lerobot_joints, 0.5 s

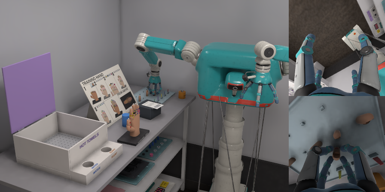R joints 153 119 68 97 88 50 -107, -233 -581 29, 1 -2 -100, -13 99 -2, 28, tips 0 -21 123, 21 0 123, 0 21 123, -21 0 124. L joints 102 46 -70 82 -73 101 -30, 488 147 350, 0 0 -100, 0 -100 0, 126, tips 0 73 123, 73 0 123, 0 -73 123, -73 0 123. Torso joints 459. Base. Camera 2021 205 921, -87 -33 -36, -36 93 0
{"right_j1.pos": 152.9, "right_j2.pos": 118.9, "right_j3.pos": 67.8, "right_j4.pos": 96.8, "right_j5.pos": 88.0, "right_j6.pos": 49.9, "right_j7.pos": -106.7, "right_grip.pos": 22, "right_thumb_x.pos": 0.0, "right_thumb_y.pos": -20.6, "right_thumb_z.pos": 123.3, "right_index_x.pos": 21.0, "right_index_y.pos": 0.0, "right_index_z.pos": 123.3, "right_middle_x.pos": 0.0, "right_middle_y.pos": 20.9, "right_middle_z.pos": 123.0, "right_ring_x.pos": -21.2, "right_ring_y.pos": 0.0, "right_ring_z.pos": 123.5, "left_j1.pos": 102.2, "left_j2.pos": 46.3, "left_j3.pos": -70.2, "left_j4.pos": 82.4, "left_j5.pos": -73.3, "left_j6.pos": 101.4, "left_j7.pos": -29.9, "left_grip.pos": 100, "left_thumb_x.pos": 0.0, "left_thumb_y.pos": 72.7, "left_thumb_z.pos": 123.1, "left_index_x.pos": 72.8, "left_index_y.pos": 0.0, "left_index_z.pos": 123.1, "left_middle_x.pos": 0.0, "left_middle_y.pos": -72.8, "left_middle_z.pos": 123.1, "left_ring_x.pos": -72.8, "left_ring_y.pos": 0.0, "left_ring_z.pos": 123.1, "t1.pos": 458.8, "forward.pos": 0.0, "left.pos": 0.0, "turn_left.pos": 0.0}

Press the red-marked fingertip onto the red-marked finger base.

{"right_j1.pos": 152.9, "right_j2.pos": 118.9, "right_j3.pos": 67.8, "right_j4.pos": 96.8, "right_j5.pos": 88.0, "right_j6.pos": 49.9, "right_j7.pos": -106.7, "right_grip.pos": 1, "right_thumb_x.pos": 0.0, "right_thumb_y.pos": -10.7, "right_thumb_z.pos": 123.3, "right_index_x.pos": 10.4, "right_index_y.pos": 0.0, "right_index_z.pos": 123.5, "right_middle_x.pos": 0.0, "right_middle_y.pos": 12.4, "right_middle_z.pos": 123.1, "right_ring_x.pos": -10.0, "right_ring_y.pos": 0.0, "right_ring_z.pos": 123.6, "left_j1.pos": 102.2, "left_j2.pos": 46.3, "left_j3.pos": -70.2, "left_j4.pos": 82.4, "left_j5.pos": -73.3, "left_j6.pos": 101.4, "left_j7.pos": -29.9, "left_grip.pos": 100, "left_thumb_x.pos": 0.0, "left_thumb_y.pos": 72.7, "left_thumb_z.pos": 123.1, "left_index_x.pos": 72.8, "left_index_y.pos": 0.0, "left_index_z.pos": 123.1, "left_middle_x.pos": 0.0, "left_middle_y.pos": -72.8, "left_middle_z.pos": 123.1, "left_ring_x.pos": -72.8, "left_ring_y.pos": 0.0, "left_ring_z.pos": 123.1, "t1.pos": 458.8, "forward.pos": 0.1, "left.pos": 0.0, "turn_left.pos": 0.0}
